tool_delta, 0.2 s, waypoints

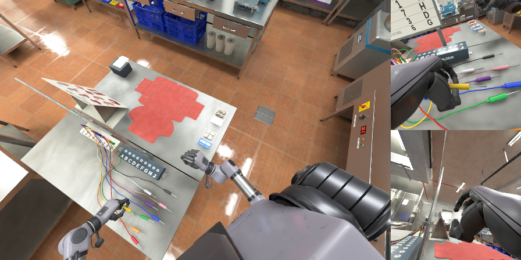R -70 686 107, -93 28 24, -16 -89 42, 8, tips 15 30 108, 22 63 109, 5 43 74, -11 40 66, -27 38 60. L -363 794 -133, 33 94 -7, -24 1 -97, 0, tips 13 -34 108, 22 -55 110, 5 -43 64, -12 -41 57, -27 -39 52. Base. Head -34 69. Camera 861, 0 93 36, 100 0 0

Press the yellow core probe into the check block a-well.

R500500500500500500501t500500500i500500500m500500500r500501500l500501499 L485453463508482509499t504487494i499512493m500499499r500499499l500499499 B500500500
